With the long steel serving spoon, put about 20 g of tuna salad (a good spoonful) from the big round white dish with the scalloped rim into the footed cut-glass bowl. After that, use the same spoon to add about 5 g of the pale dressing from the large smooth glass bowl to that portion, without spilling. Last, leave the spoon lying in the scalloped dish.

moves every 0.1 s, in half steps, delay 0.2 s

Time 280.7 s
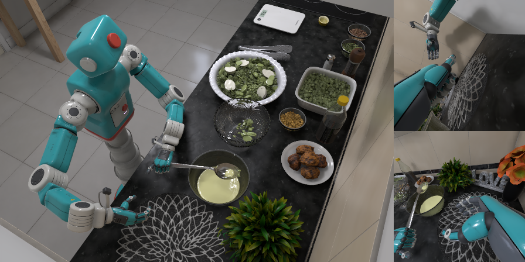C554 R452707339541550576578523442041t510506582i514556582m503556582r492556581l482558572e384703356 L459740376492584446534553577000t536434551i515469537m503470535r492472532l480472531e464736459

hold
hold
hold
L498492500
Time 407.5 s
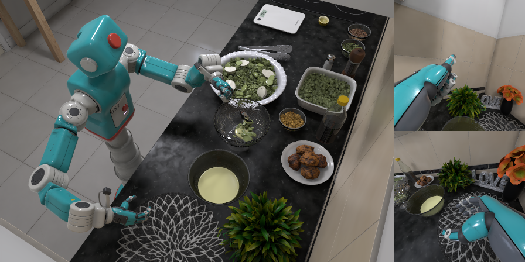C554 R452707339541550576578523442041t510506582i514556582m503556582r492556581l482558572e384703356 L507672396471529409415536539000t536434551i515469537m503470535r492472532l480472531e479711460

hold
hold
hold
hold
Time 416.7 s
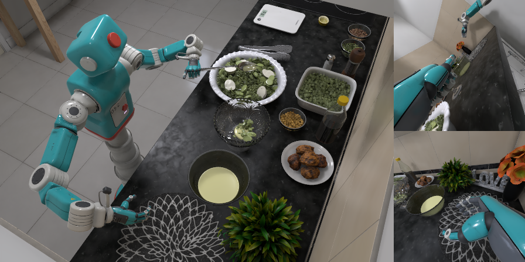C554 R452707339541550576578523442041t510506582i514556582m503556582r492556581l482558572e385704356 L485735476497583444500556583000t536434551i515469537m503470535r492472532l480472531e441736515

L501536506501502496500
L501526504
L500516502
L500510500
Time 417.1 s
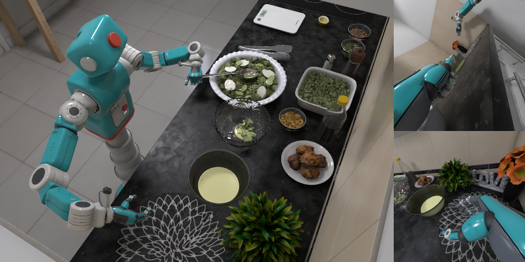C554 R452707339541550576578523442041t510506582i514556582m503556582r492556581l482558572e385704356 L486745478498584445504555584000t536434551i515469537m503470535r492472532l480472531e440738513

L498504500500498498500
hold
hold
hold
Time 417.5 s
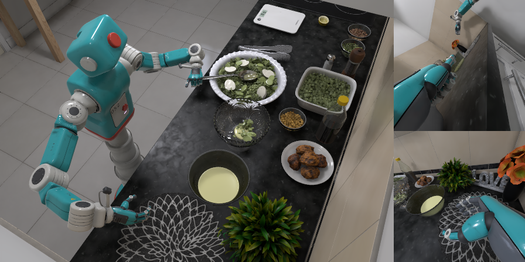C554 R452707339541550576578523442041t510506582i514556582m503556582r492556581l482558572e385704356 L486747478499583445503555583000t536434551i515469537m503470535r492472532l480472531e440738512

hold
hold
L500498500
hold
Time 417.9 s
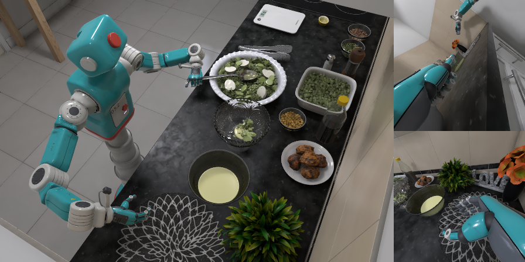C554 R452707339541550576578523442041t510506582i514556582m503556582r492556581l482558572e385704356 L486747478499583445503555583000t536434551i515469537m503470535r492472532l480472531e439738512

hold
L498500500
hold
hold
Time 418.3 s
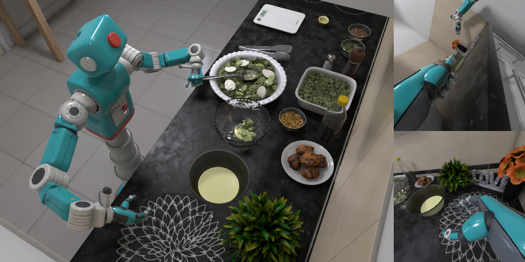C554 R452707339541550576578523442041t510506582i514556582m503556582r492556581l482558572e385704356 L486747478499583445503555583000t536434551i515469537m503470535r492472532l480472531e440738512

hold
hold
hold
hold
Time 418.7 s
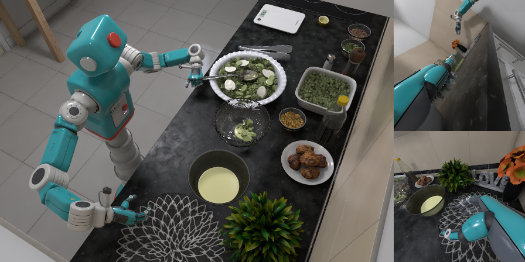C554 R452707339541550576578523442041t510506582i514556582m503556582r492556581l482558572e385704356 L486747478499583445503555583000t536434551i515469537m503470535r492472532l480472531e440739512

hold
hold
hold
hold
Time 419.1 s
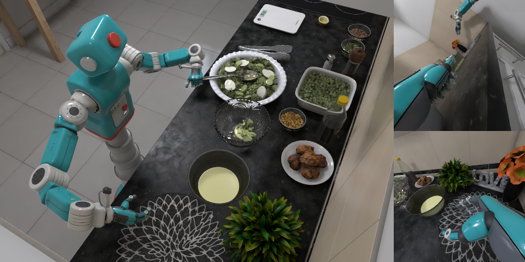C554 R452707339541550576578523442041t510506582i514556582m503556582r492556581l482558572e385704356 L486747478499583445503555583000t536434551i515469537m503470535r492472532l480472531e440739512

hold
hold
hold
hold
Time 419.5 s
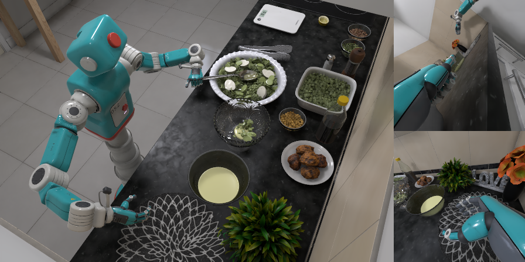C554 R452707339541550576578523442041t510506582i514556582m503556582r492556581l482558572e385704356 L486747478499583445503555583000t536434551i515469537m503470535r492472532l480472531e440739512

hold
hold
hold
hold
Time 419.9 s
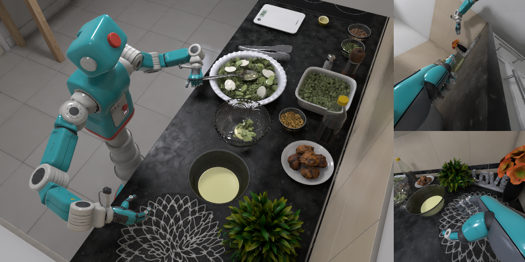C554 R452707339541550576578523442041t510506582i514556582m503556582r492556581l482558572e385704356 L486747478499583445503555583000t536434551i515469537m503470535r492472532l480472531e440739512

hold
hold
hold
hold
